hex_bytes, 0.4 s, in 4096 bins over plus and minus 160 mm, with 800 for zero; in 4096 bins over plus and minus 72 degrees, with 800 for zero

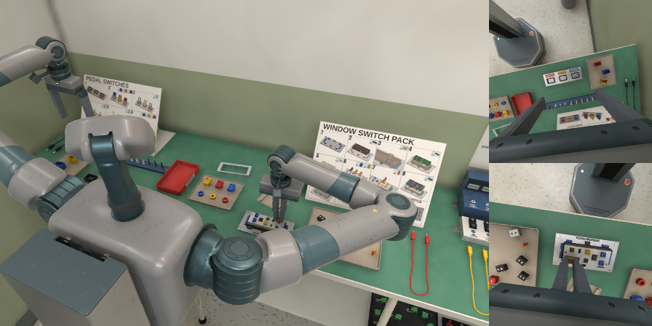R 95 935 820, 0 100 0, -93 0 37, 11. L -626 692 1097, 0 100 0, -91 0 42, 128. Base. Camera 992, -2 64 77, 100 3 0

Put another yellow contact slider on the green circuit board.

800803876800800800F42800800800800800800000800800800
